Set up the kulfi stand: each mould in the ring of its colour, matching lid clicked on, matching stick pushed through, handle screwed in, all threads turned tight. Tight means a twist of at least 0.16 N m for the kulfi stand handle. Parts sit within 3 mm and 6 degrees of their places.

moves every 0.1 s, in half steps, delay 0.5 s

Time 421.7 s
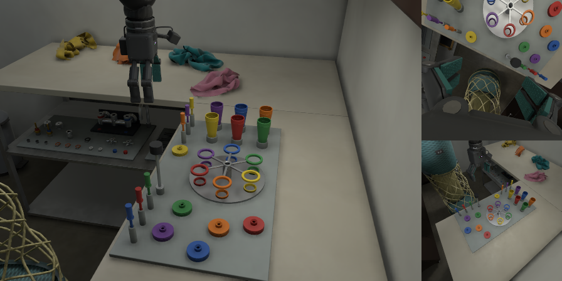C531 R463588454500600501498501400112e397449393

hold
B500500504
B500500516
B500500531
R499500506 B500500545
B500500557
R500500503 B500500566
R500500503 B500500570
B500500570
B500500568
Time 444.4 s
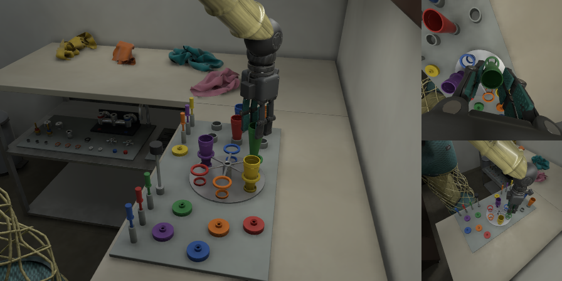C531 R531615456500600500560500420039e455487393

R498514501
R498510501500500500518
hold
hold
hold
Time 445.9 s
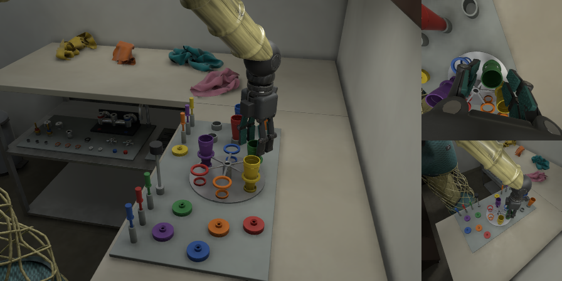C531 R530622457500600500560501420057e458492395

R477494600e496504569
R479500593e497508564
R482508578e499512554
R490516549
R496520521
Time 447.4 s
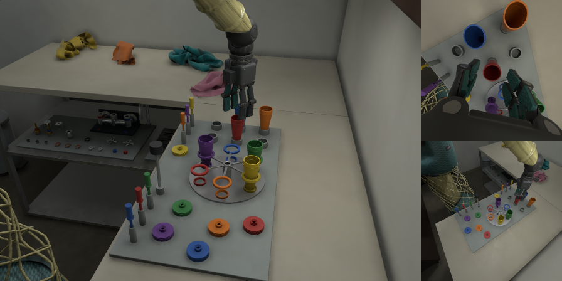C531 R521622495499600500560501420057e456493422

R498508501500500500460
R498502501500500500461
R498502501
hold
hold
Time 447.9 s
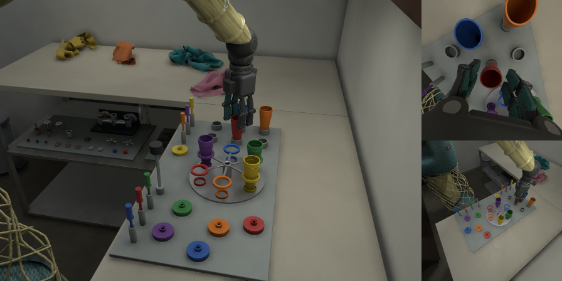C531 R521629495500600501560501420039e458497424

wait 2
R498486501
R497464500
R494434492e484462477
R487418480e477448465
R476416460e472438451
R467428442498500501500e469436441
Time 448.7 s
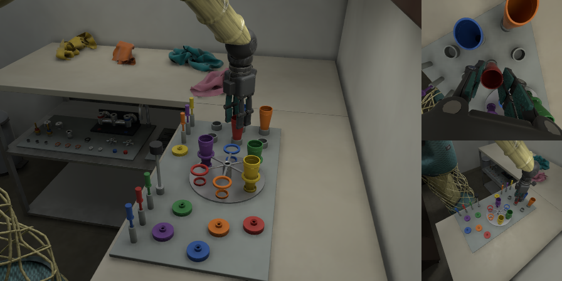C531 R521628495500600501560501420039e457496424

R460446427e467440432
R454460419e466446428
R450474414e468454426
R449482413
R450490410
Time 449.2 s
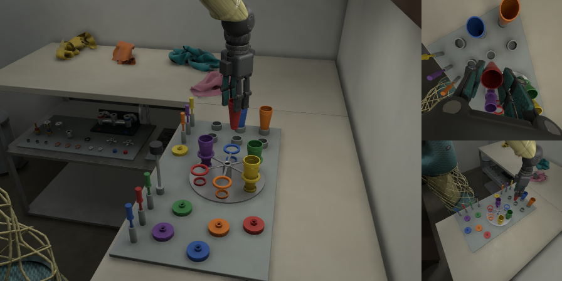C531 R517609487500600501560501420039e450482412

R450498410
R451510412
R455524421e482490445
R466540440
R479550463
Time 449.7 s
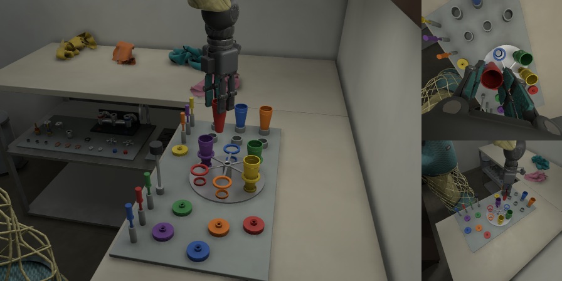C531 R503602461500600501560501420039e441468392

R491544482
R496530495
R497514500
hold
hold
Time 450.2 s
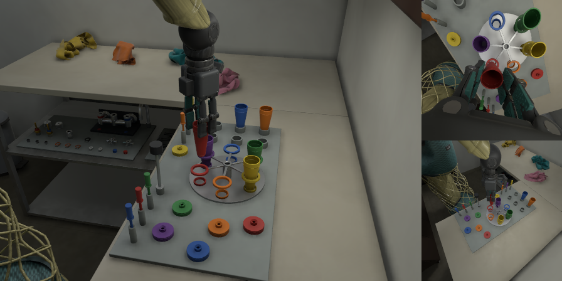C531 R494611444500600501561501420039e438466381

R500498503
hold
hold
hold
R501512502
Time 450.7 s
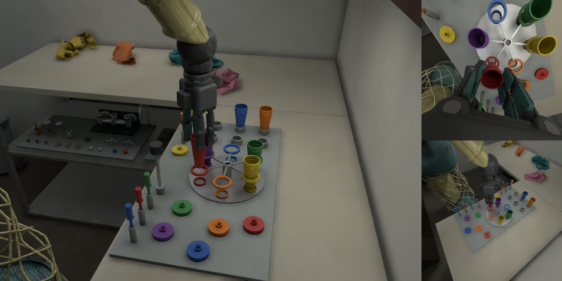C531 R494614443500600500560500420039e439468382

R503528500
R503544500
R500552500e525528516
R499542498
R497528500500500500500
R498516501
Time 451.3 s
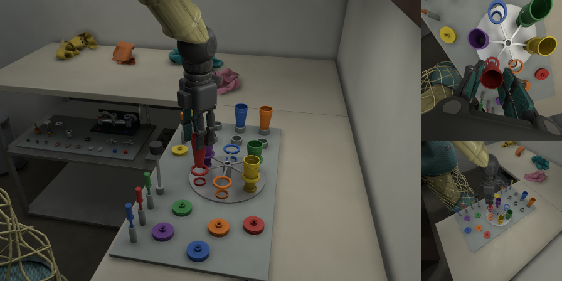C531 R494616444500600500560500420039e441469384

R498510501500500500518
hold
hold
R500500500
hold
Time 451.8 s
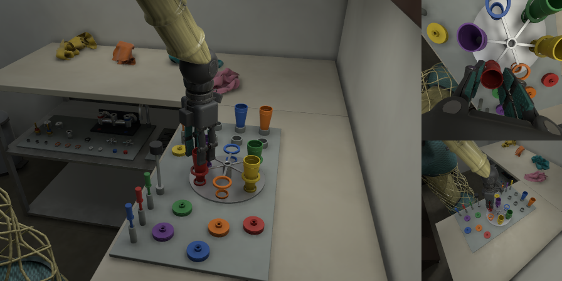C531 R494627444499600500560500420039e446475387

hold
hold
R498478501
R501460504
R510458525
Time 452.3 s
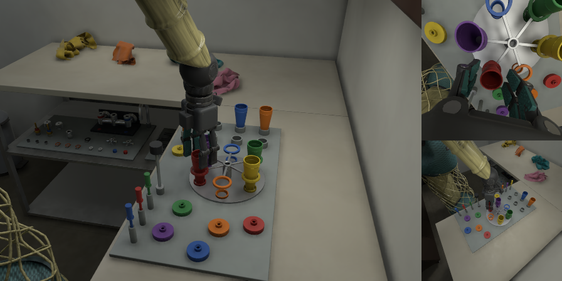C531 R494628444499600500560501420057e446475387

R524468553
R536480578e516514543
R545490592e525526557
R545496597e526532566
R545496599e525534567
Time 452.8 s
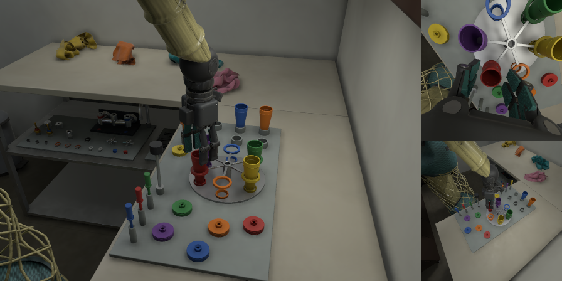C531 R495622444500600500560501420057e444472387

R545496602e523534571
R545496602e521536572
R545496602e520540571
R546496601e517544570
R545498599e516548572
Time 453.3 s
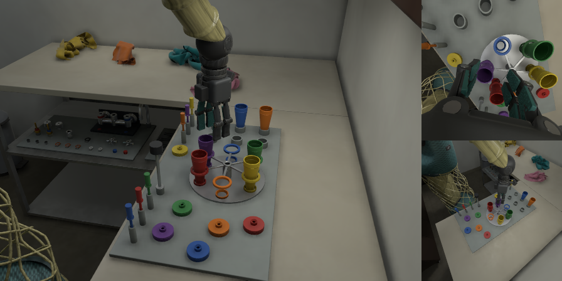C531 R505618467499600500560501420057e449479403

R544500598e513550571
R540506586e511550565
R532512569e509548554
R520518545
R510520520
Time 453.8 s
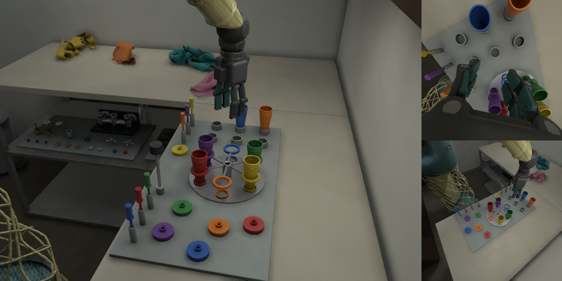C531 R517617495499600500560501420057e454491423

hold
R500502500
hold
hold
hold
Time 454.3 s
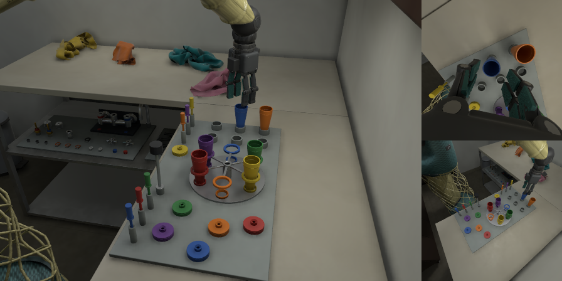C531 R525620514498600500560501420057e457502436

R500518497
R500534497
R500538497
R502530499500500497460
R500520500500500497460
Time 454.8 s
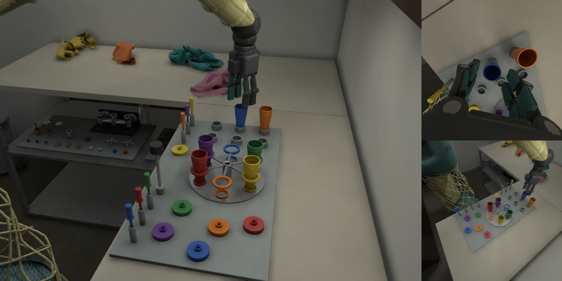C531 R525621515499600501560501420057e457502436

R497508502500500500460
R498502501500500500461
hold
R498502501
hold
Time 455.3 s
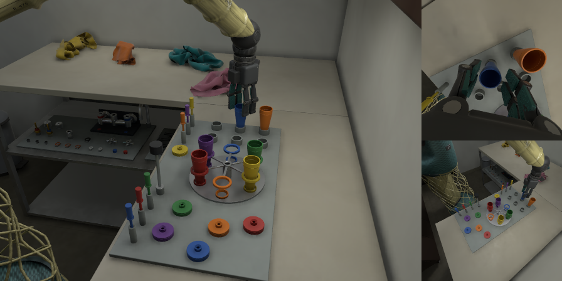C531 R525629514500600501560501420039e458506438

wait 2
R498484501
R499464498
R496448485
R491444466e493458459
R486454437
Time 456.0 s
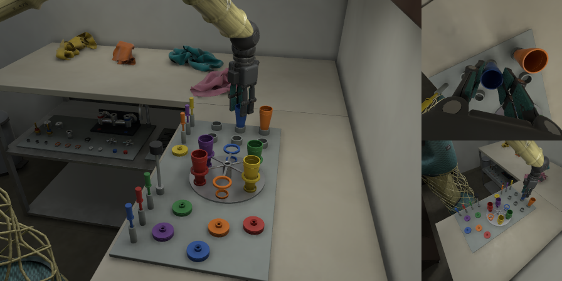C531 R525629514500600500560500420038e458506438

R481464411
R476472399500500503500
R476474399
R476480399
R478484400e485464420
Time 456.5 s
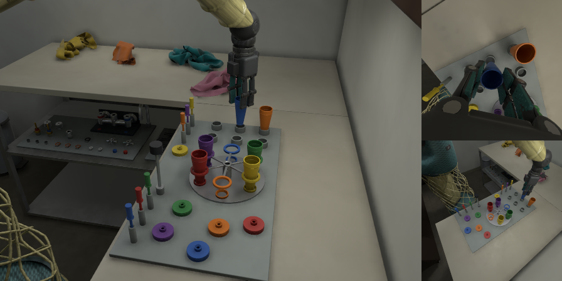C531 R524619509501600501560500420039e456496429

R480492414e488476430
R486502427e492484448
R491512456e498496471
R496516482
R498512497
